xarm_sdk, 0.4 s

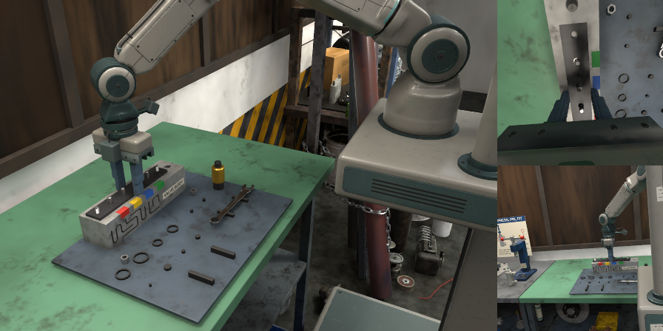R 552 383 87, -1 0 -100, -100 0 1, 35. Base. Camera -16 968 556, 40 -79 -47, -89 -45 0
arm.set_servo_cartesian([552.2, 383.5, 86.7, 179.5, -0.1, -89.8])
arm.set_gripper_position(274)
base.move(0.0, 0.0, 0.0)

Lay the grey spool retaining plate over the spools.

arm.set_servo_cartesian([551.5, 383.3, 86.2, 179.5, -0.1, -89.8])
arm.set_gripper_position(390)
